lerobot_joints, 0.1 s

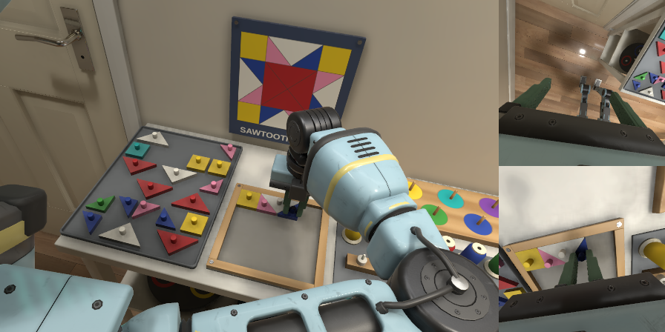R joints 119 74 -89 103 89 -88 34, 480 -443 30, 0 0 -100, -10 -100 0, 17. L joints 145 50 -82 115 115 -106 70, 421 223 241, 0 0 -100, 0 -100 0, 110. Torso joints 325. Camera 29 -382 579, 71 6 -70, 14 -99 6
{"right_j1.pos": 119.0, "right_j2.pos": 74.3, "right_j3.pos": -89.0, "right_j4.pos": 102.7, "right_j5.pos": 88.8, "right_j6.pos": -87.7, "right_j7.pos": 34.0, "right_grip.pos": 16, "left_j1.pos": 145.5, "left_j2.pos": 49.9, "left_j3.pos": -82.4, "left_j4.pos": 115.1, "left_j5.pos": 114.9, "left_j6.pos": -105.8, "left_j7.pos": 69.8, "left_grip.pos": 100, "t1.pos": 324.7}

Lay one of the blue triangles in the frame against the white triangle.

{"right_j1.pos": 118.9, "right_j2.pos": 74.3, "right_j3.pos": -89.1, "right_j4.pos": 102.8, "right_j5.pos": 88.7, "right_j6.pos": -87.6, "right_j7.pos": 34.0, "right_grip.pos": 21, "left_j1.pos": 145.5, "left_j2.pos": 49.9, "left_j3.pos": -82.3, "left_j4.pos": 115.1, "left_j5.pos": 114.9, "left_j6.pos": -105.8, "left_j7.pos": 69.8, "left_grip.pos": 100, "t1.pos": 324.6}
